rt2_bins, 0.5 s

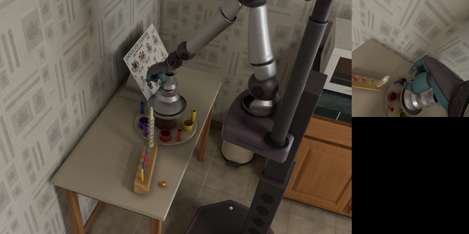R 492 49 390, 0 3 -100, 100 10 1, 14, tips 15 26 124, 16 66 125, 6 43 73, -10 40 65, -21 39 59. Base. Camera -117 1192 1398, 30 -68 -67, -89 -46 7

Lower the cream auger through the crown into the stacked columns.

0 123 157 105 124 129 138 209 127 125 128 127 133 128 128 128 129 128 128 128 128 128 128 128 128 128
